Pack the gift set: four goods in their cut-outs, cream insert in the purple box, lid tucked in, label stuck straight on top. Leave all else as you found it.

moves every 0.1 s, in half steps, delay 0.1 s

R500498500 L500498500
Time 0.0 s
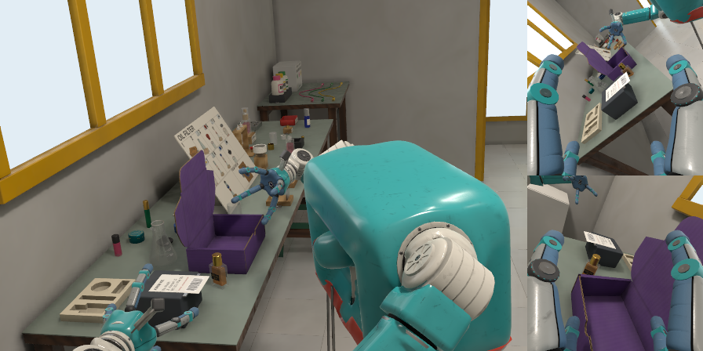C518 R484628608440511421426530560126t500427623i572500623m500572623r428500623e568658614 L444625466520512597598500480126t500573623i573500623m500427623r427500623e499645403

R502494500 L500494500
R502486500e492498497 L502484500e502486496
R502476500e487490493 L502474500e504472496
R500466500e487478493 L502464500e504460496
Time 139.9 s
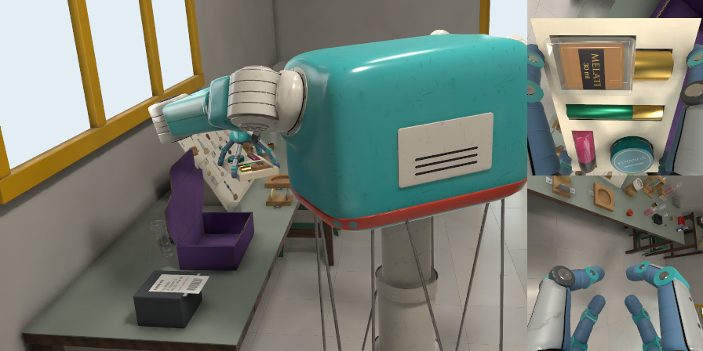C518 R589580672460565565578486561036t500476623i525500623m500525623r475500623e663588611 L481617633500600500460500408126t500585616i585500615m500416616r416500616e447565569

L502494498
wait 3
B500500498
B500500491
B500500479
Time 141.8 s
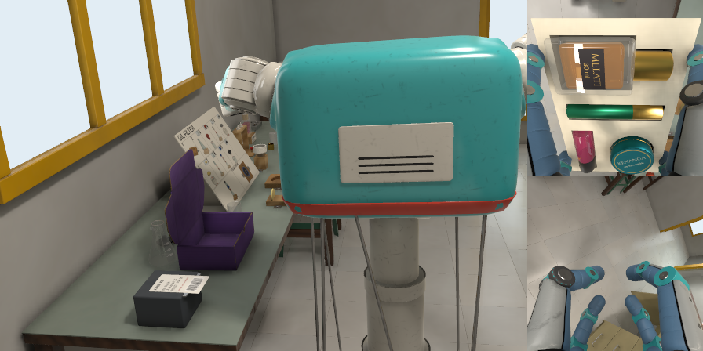C518 R655580640499564576598486513036t500476623i525500623m500525623r475500623e688588553 L542617661500600500419500441126t500585616i585500615m500416616r416500616e479564622

B497474463
B497472473
R498496498 B497471485
L495494494 B501470490
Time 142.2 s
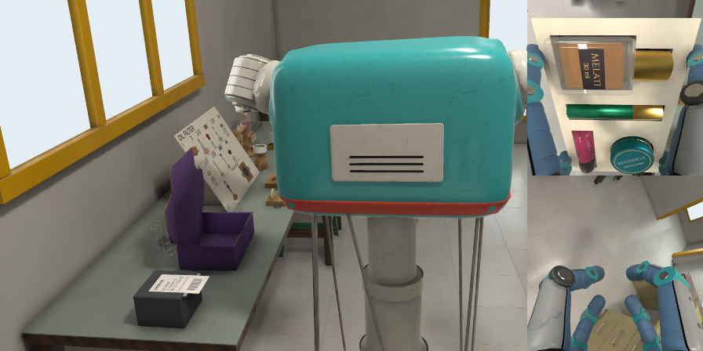C518 R663580633505565576599486506036t500476623i525500623m500525623r475500623e689588541 L552617663500600500415500447126t500585616i585500615m500416616r416500616e487564629

B507470492
R504500502 Li491500505m501514507r512500506 B514469507
L501500506 B521470521
B527470522
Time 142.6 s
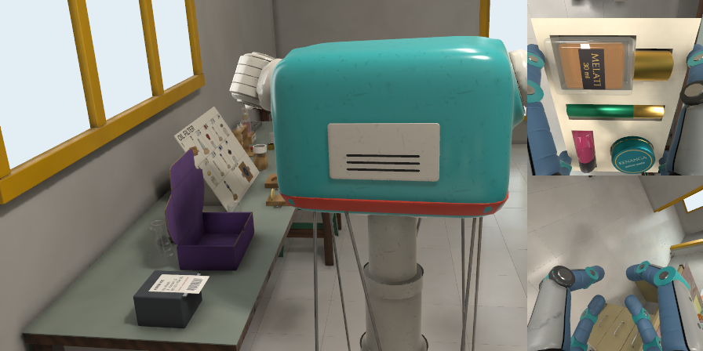C518 R670580631509564576599486500036t500476623i525500623m500525623r475500623e690588537 L560617666500600500412500452126t500585616i585500615m500415616r416500616e493565636

B533471523
R502498498 B540472523
B546472523
L498498504 B550473523
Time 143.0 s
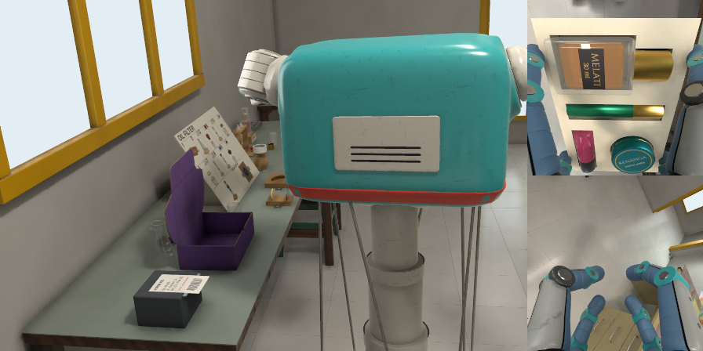C518 R674580645509564576599486500036t500476623i525500623m500525623r475500623e694588549 L564617680500600501412500452126t500585616i585500615m500415616r416500616e497565649

B555474523
R500496496 B560475524
B564477524
B566478524
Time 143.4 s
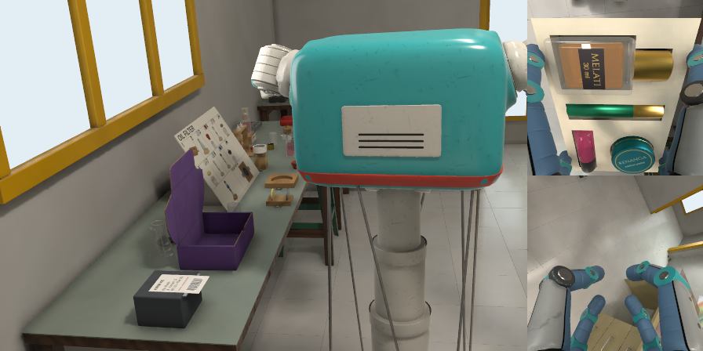C518 R681580667509564576599486500036t500476623i525500623m500525623r475500623e701588571 L571617702500600500412500452126t500585616i585500615m500415616r416500616e504564670

B569479524
B572480524
B574482525
B575483525
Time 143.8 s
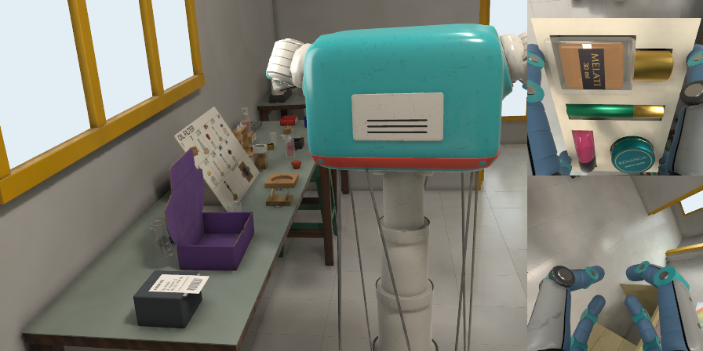C518 R690580696509564576599486500036t500476623i525500623m500525623r475500623e710588598 L580617730500600500412500452126t500585616i585500615m500415616r416500616e513564697

B576484525
B576486525
B575487525
B573489526
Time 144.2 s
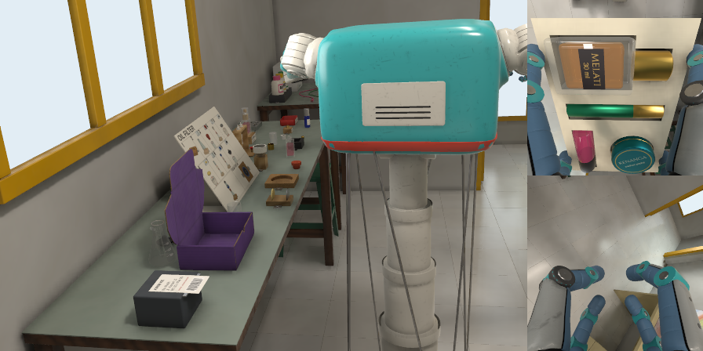C518 R700580727509565576599486500036t500476623i525500623m500525623r475500623e720588629 L590617761500600500412500452126t500585616i585500615m500415616r416500616e523564728

R498496496 B573490526
B570491526
B567493526
L498494496 B565494526
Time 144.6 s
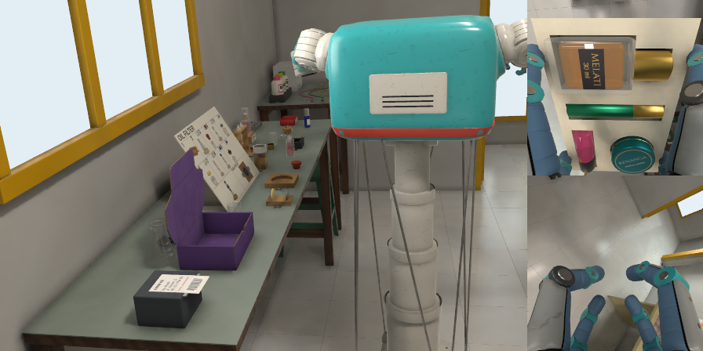C518 R710580756509565576599486500036t500476623i525500623m500525623r475500623e729588658 L600617790500600500412500452126t500585616i585500615m500415616r416500616e532564757

B561495526
B557496526
B552497524
B547498522
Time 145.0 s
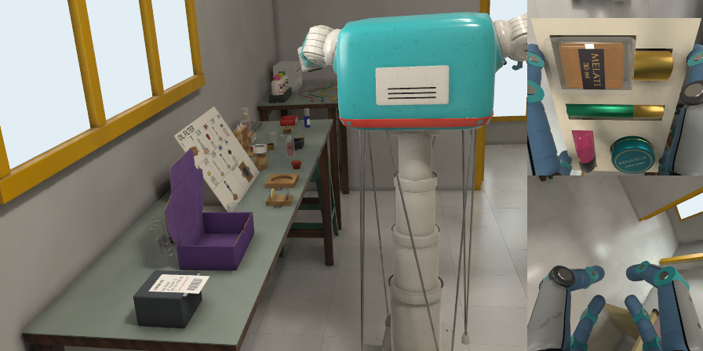C518 R717580781508565576599486502036t500476623i525500623m500525623r475500623e738588685 L606617815500600500413500451126t500585616i585500615m500415616r416500616e540564782

B542499520
B537499517
B532500515
B525500514
